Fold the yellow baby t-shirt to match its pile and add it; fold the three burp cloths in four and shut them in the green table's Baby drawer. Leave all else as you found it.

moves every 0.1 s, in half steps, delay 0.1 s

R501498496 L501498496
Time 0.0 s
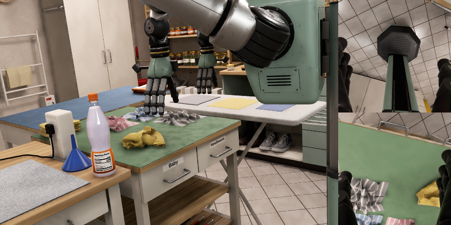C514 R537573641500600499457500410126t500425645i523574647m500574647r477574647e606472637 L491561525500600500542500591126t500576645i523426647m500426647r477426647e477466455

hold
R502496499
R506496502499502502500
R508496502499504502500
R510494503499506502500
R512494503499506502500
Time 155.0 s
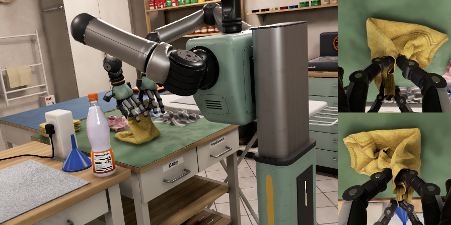C514 R462592646485598486574502433001t500489646i523586641m500507648r477586641e546496660 L444592627513598517425498567000t500511646i523414641m500494647r477414641e438499542

R468514530 L468514530500500500500
R468516530500500500500 L470516531
R471516529500500500500 L471516529498500499500
R471518527 L471516527
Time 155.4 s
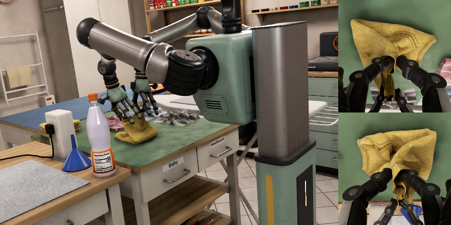C514 R454596653485598485574501433001t500489646i523586641m500507648r477586641e539500658 L436595634513598515426500567000t500511646i523414641m500494647r477414641e440503549

R472518525500500500500 L474518526500500500500
R474520524 L474520524
R477524522e464540489 L477526522
R477530521e464546489 L477528522
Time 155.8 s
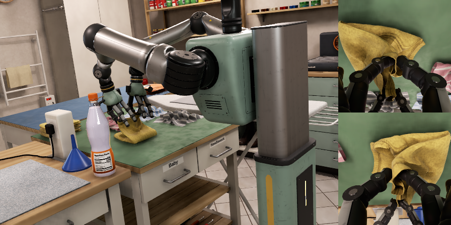C514 R449600658486598484574500433001t500489646i523586641m500507648r477586641e534504656 L431600639514598515426500567000t500511646i523414641m500494647r477414641e442506555

R480530519 L480530519
R482528518 L482528518
R486524513 L486524513
R491520508 L491518510
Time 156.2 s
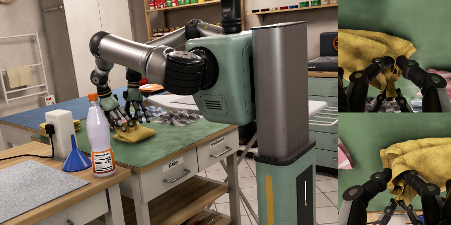C514 R444607662486598484575500433001t500489646i523586641m500507648r477586641e528512654 L426606643514598515426500567000t500511646i523414641m500494647r477414641e445513562

R496510505 L495510503
L500502500
R502498499500500500500
hold
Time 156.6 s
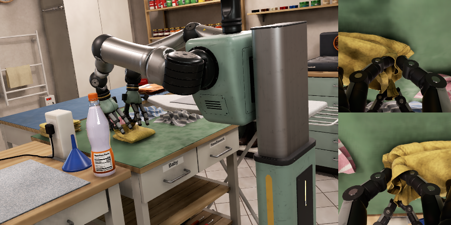C514 R443609663486598484574500433001t500489646i523586641m500507648r477586641e526514653 L425609645514598515426500567000t500511646i523414641m500494647r477414641e446516564

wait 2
L503500497
hold
L504498495
hold
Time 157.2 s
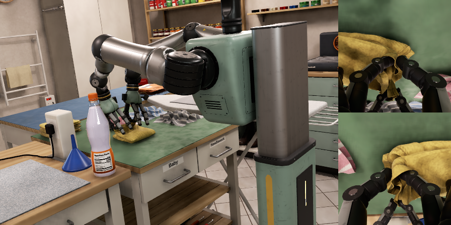C514 R443609663486598484574500433001t500489646i523586641m500507648r477586641e526514653 L425609645513598515425500567000t500511646i523414641m500494647r477414641e446516564

hold
hold
R504502499 L501502498
R504506499 L501506498
R502510501 L501510498502500501500
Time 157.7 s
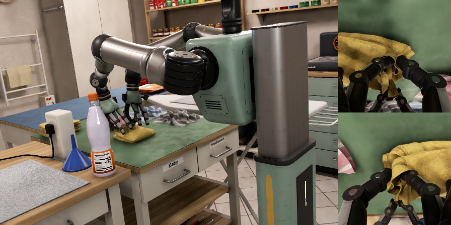C514 R443609663486598484574500433001t500489646i523586641m500507648r477586641e526515653 L425609644513598515425500567000t500511646i523414641m500494647r477414641e446516564

R501510502502500501500 L499510498
R502510501 L497510497
R502510499 L499508498
R502508501 L501506498
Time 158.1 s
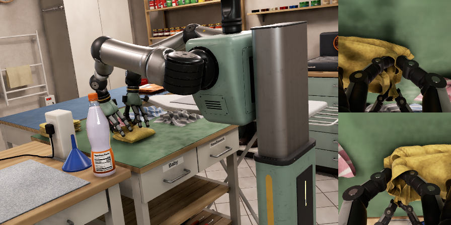C514 R443612664486598485575501433001t500489646i523586641m500507648r477586641e526516653 L424612644513598516426499567000t500511646i523414641m500494647r477414641e445518564

R502504501 L501504498502500501500
R502502499 L501502498
R503500497502502501500
hold
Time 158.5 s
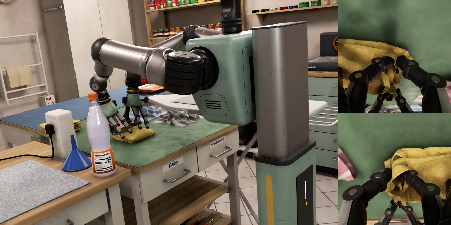C514 R443613664486598485575501433001t500489646i523586641m500507648r477586641e525517653 L424613645513598517426499567000t500511646i523414641m500494647r477414641e445518563

hold
hold
R499498502501500502500t500505497i500501499m500492496r500501499 L499500498501500502500t500494498i500499499m500507497r500499499
R497498503t500498499i500506496m500500498r500507496 L496500501t500501499i500494496m500499499r500493496
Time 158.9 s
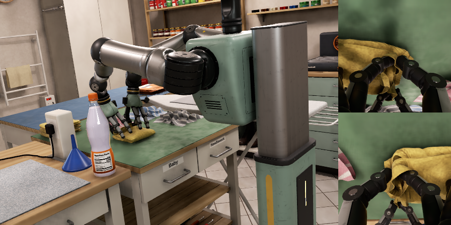C514 R443614664485598486574502433001t500489646i523586641m500507648r477586641e525517653 L424613645513598517426498567000t500511646i523414641m500494647r477414641e445518563

R496498507503500505500t500489499i500512491m500512499r500512492 L494498505503498505500t500511499i500488491m500487499r500486491
R493498508505500506500t500485500i500513491m500517500r500512491 L494498507505498506500t500515499i500487491m500482499r500485490
R493498508505502506500t500486500i500511492m500517500r500511491 L492498506505498506500t500515499i500489492m500483500r500490492
R491498508505502506500i500507495m500510500 L490500505505498506500t500509500i500493495
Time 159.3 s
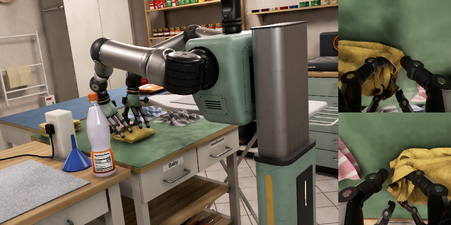C514 R441614667481598489573506432026t500478645i523600631m500521647r477598632e526517654 L422613646509598520425494566025t500522645i523400631m500479646r477400631e444519563

R491498508505502506500r500504497 L490500507505498506500m500496500r500497497
R491498508505502506500r500502499 L491498508505498506500r500496496
R491498508505500506500 L491498508505498506500r500496496
R491498508505500506500 L491496508505498506500
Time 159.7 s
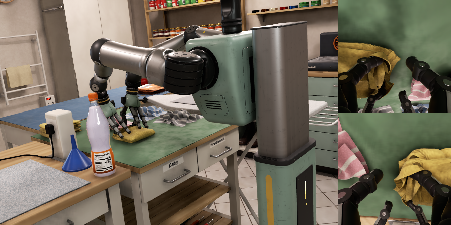C514 R438614669477597492573511432034t500473645i523601630m500525647r477603629e526518654 L419613648505597523424489564033t500526645i523399631m500475646r477400632e444519563

R491496508505502506500i500502498e496516501 L491496508505500506500i500498498
R491496508505502506500e496516501 L491496508505500506500
R493494508505502504500e494516498 L491494508505498504500
R492492506503500503500 L492490506505498504500
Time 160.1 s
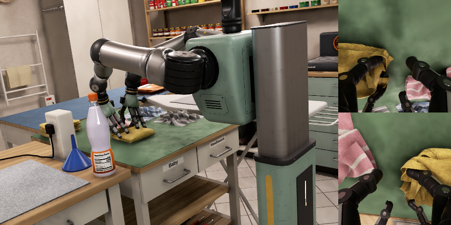C514 R436613671474596495571516432035t500473645i523601631m500525647r477603629e527519655 L417613651502597526425484564033t500526645i523399631m500475646r477400632e444519563

R494488505503500503500 L493488502
R498488501503502503500 L498488501501500502500
R501486498 L500486500501500502500
R502486499 L502486499
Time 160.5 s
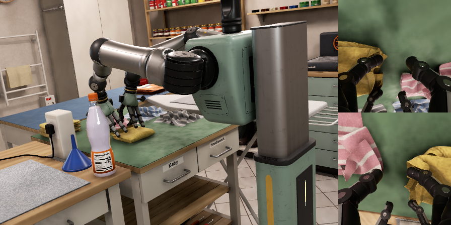C514 R434611672472596498570519432035t500473645i523601631m500525647r477603629e527519655 L415610652499596528425481563033t500526645i523399631m500475646r477400632e444518563

R502486499 L503486497
R503486497 L503486497
R503486497 L503486497
R505484497 L503484497
